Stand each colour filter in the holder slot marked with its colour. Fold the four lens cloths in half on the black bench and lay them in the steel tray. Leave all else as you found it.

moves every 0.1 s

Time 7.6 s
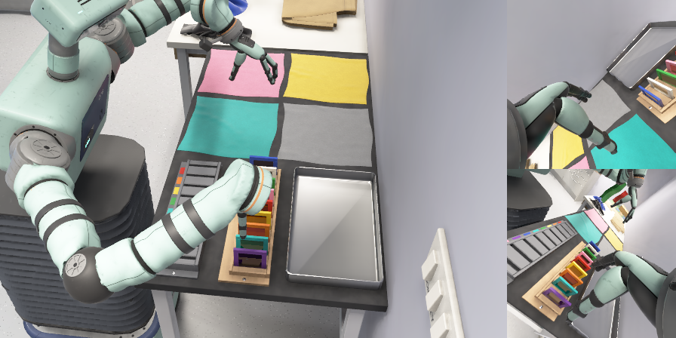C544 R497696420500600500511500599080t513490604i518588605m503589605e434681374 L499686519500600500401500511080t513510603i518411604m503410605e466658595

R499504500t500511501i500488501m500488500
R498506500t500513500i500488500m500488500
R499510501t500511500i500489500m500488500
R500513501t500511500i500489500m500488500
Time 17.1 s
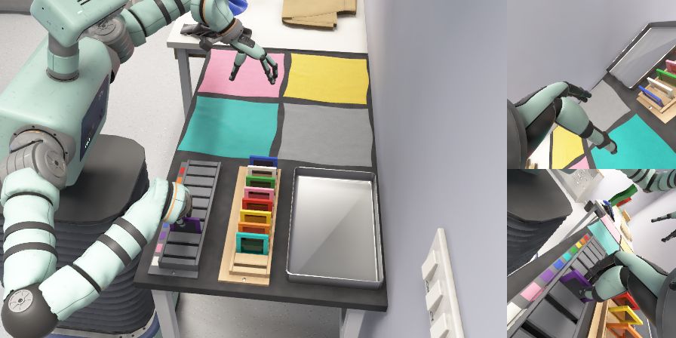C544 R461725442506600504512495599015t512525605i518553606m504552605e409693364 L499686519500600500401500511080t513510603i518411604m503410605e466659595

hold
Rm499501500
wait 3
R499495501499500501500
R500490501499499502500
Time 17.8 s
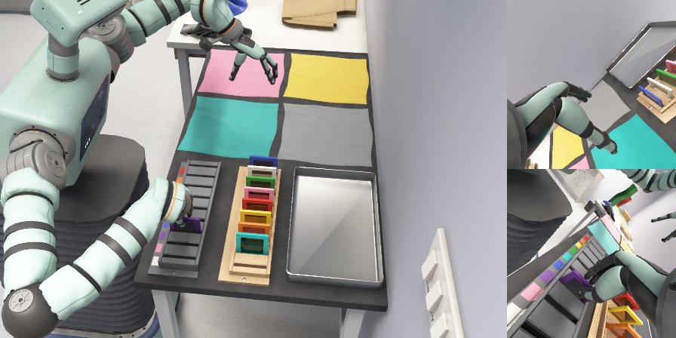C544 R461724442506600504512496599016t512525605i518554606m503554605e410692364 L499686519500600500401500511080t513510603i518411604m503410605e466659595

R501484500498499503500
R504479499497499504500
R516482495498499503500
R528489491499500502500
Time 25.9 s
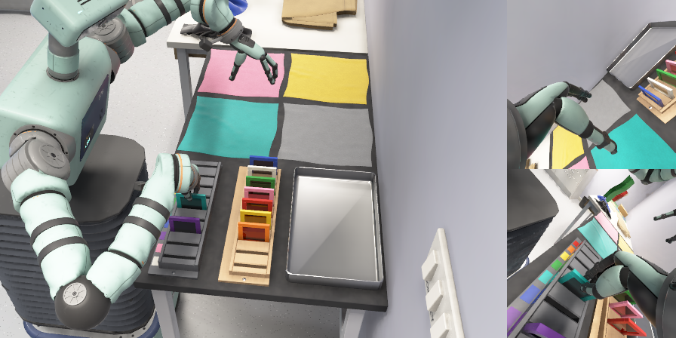C544 R464725460504600504519495598001t514532604i519545605m503546605e427698372 L499686520500600500401500511080t513510603i518411604m503410605e466658595

hold
Rt502513496i498491497m500496498
Rt501504499i499497499m500498499
Rt500499500i500501500m500501500
Rt500499500m500502500
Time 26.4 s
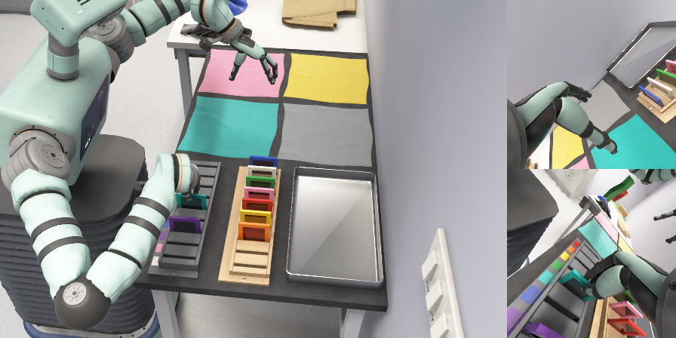C544 R464725460504600504519495598004t513530605i519546606m503547605e427698372 L499686520500600500401500511080t513510603i518411604m503410605e466659595

Rt500499500i501502500m500502500
Rt501498500i500503500m500503500
Rt500495499i500508499m500506500
Rm500505500
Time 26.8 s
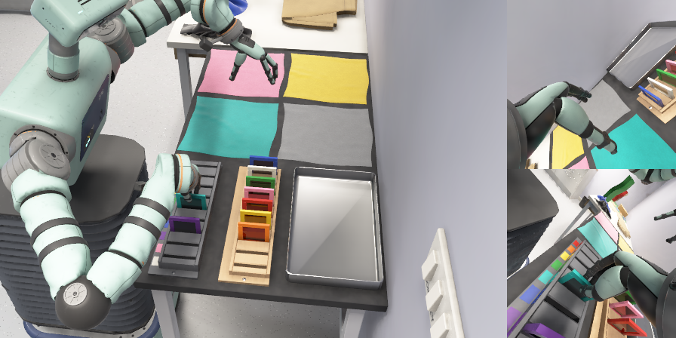C544 R464725460504600504519495598012t513527604i519551605m503552605e427698372 L499686520500600500401500511080t513510603i518411604m503410605e466659595

Ri499505500
Rt500499500
hold
Ri499499500
hold
R499499500
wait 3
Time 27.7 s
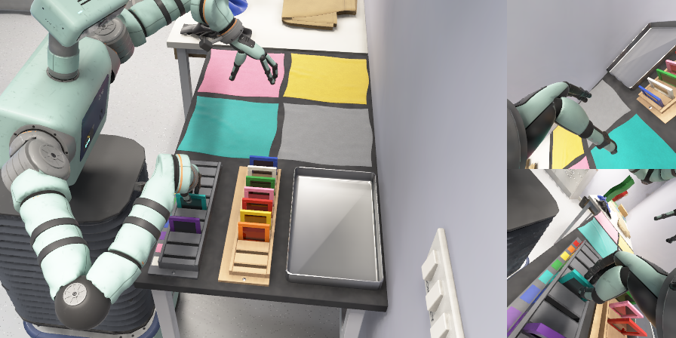C544 R464725460504600504519495598016t513525604i518553605m503554605e427698372 L499686520500600500401500511080t513510603i518411604m503410605e466659595

R499495501500499500500
R499491501499497501500
R500485501498496502500
R503481501497495502500
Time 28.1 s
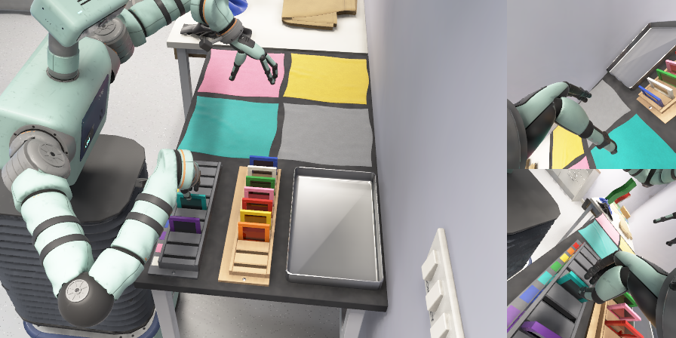C544 R464722460502600503515497599016t513525604i518553605m503554605e429695373 L499686519500600500401500511080t513510603i518411604m503410605e466659595

R514483502498496502500
R525487504499497501500
R532493504
R534497504
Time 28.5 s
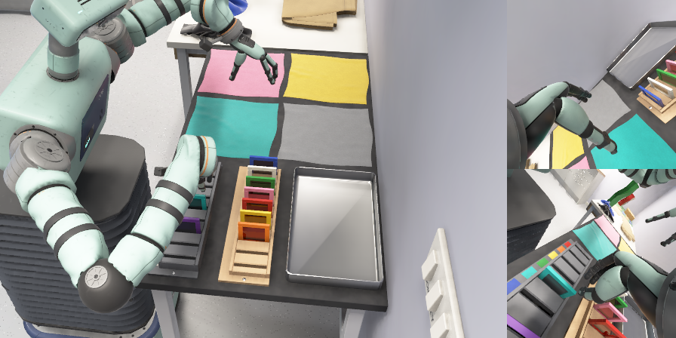C544 R474716461500600500510500599016t513525604i518553605m503554605e438693378 L499686520500600500401500511080t513510603i518411604m503410605e466658595

R535498504
R535498505
R535499505
R535499504
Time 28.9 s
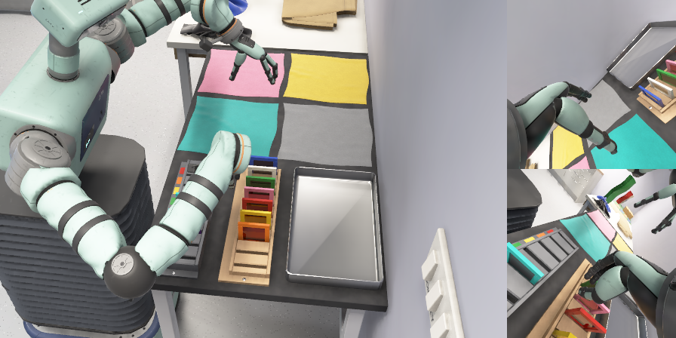C544 R490716463499600501510499600016t513525604i518553605m503554605e447694386 L499686520500600500401500511080t513510603i518411604m503410605e466658595

R533502504
R530506504
R519513502
R506517501
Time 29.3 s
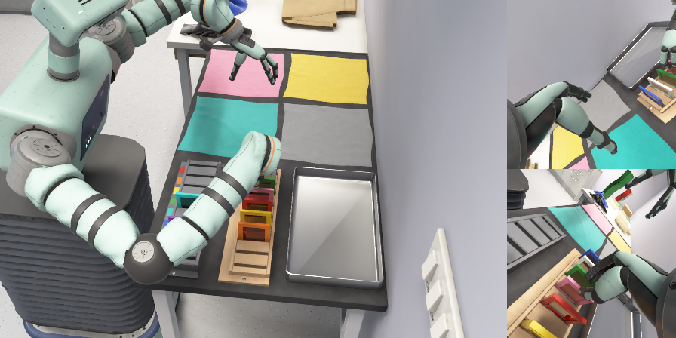C544 R503720465499600501510500600016t513525604i518553605m503554605e452695393 L499686520500600500401500511080t513510603i518411604m503410605e466658595

R500514500
R499508500e500510503
R499503500e500507503
Re501503502
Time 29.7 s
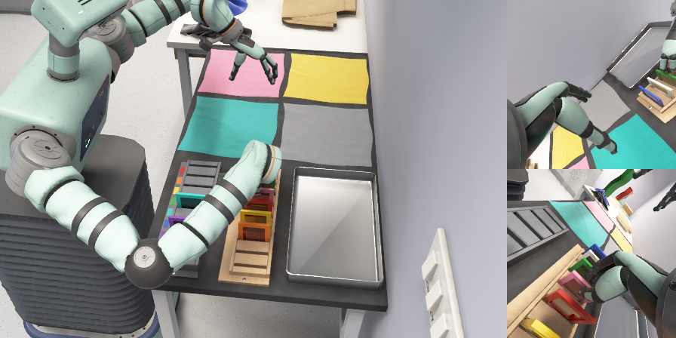C544 R503725465500600501510499599016t513525604i518553605m503554605e452699393 L499686520500600500401500511080t513510603i518411604m503410605e466658595

hold
hold
hold
hold
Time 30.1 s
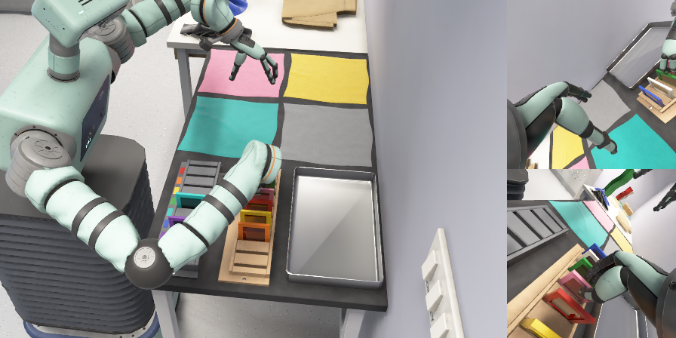C544 R503724465500600500510499599016t513525604i518553605m503554605e452699393 L499686520500600500401500511080t513510603i518411604m503410605e466658595

hold
R499498499
hold
hold
hold
